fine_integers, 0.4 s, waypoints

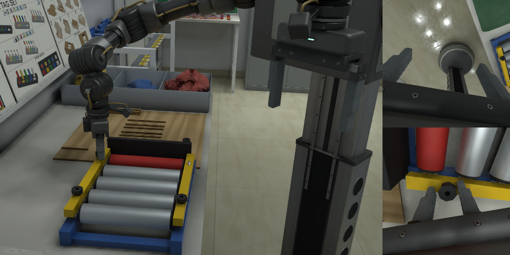R 485 -432 101, 0 0 -100, 45 89 0, 37. L 564 287 473, 0 0 -100, 0 -100 0, 110. Base. Camera 1097 598 691, -64 -66 -39, -73 68 3
48535,-43213,10128,-7330,-30534,11,3674,56371,28748,47278,-31415,-9,-1,11000,0,0,0

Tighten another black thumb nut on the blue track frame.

48646,-43193,10097,3198,-31238,22,3674,56472,28744,47228,-31415,-7,5,11000,35,-24,5
